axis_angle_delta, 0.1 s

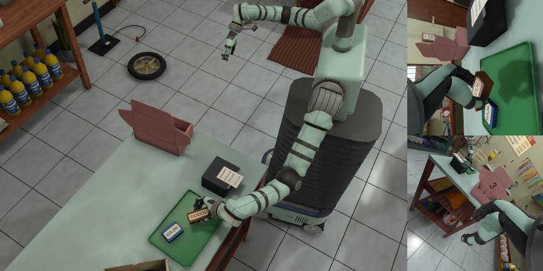R 493 -101 969, 2 10 -100, 26 96 10, 44, tips 13 11 105, 18 67 105, 3 67 106. L 391 664 884, 43 31 -85, -58 82 0, 34, tips 13 -15 104, 17 -61 105, 3 -61 105. Base. Camera 218 1237 2180, 17 -57 -80, -95 -30 2

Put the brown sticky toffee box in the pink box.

right position: 0.0 0.0 0.0; rotation: 0.86 0.51 -0.05 0.1; gripper: 4.3; thumb: 0.0 0.0 0.0; index: 0.0 0.1 0.0; middle: 0.0 0.0 0.0
left position: 0.3 -0.3 5.2; rotation: -0.03 0.03 1.00 2.0; gripper: 1.9; thumb: 0.0 -1.3 -0.3; index: 0.0 0.8 -0.1; middle: 0.0 0.5 -0.1
base: 0.0 0.0 0.0
